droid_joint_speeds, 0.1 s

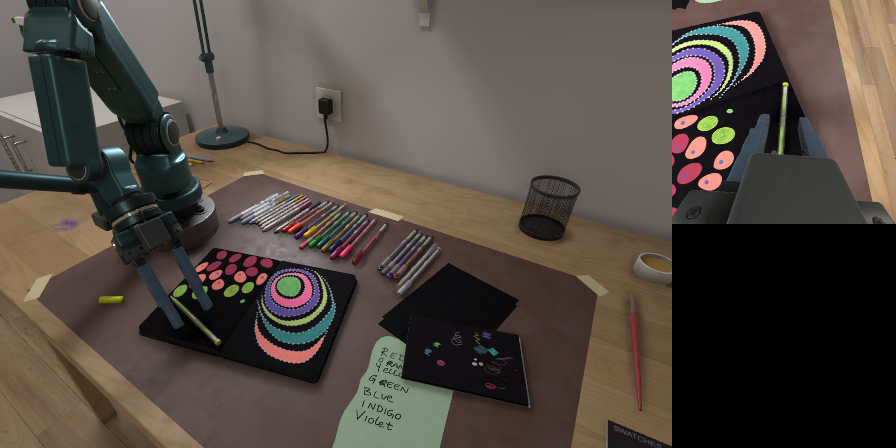R joints 58 22 138 104 29 -148, 232 -149 35, 61 -9 -79, -14 -99 0, 34. Camera 626 -341 434, -48 68 -56, 82 57 -2

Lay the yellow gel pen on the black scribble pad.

[0.00, 0.07, -0.03, 0.07, 0.01, -0.08, 0.57]
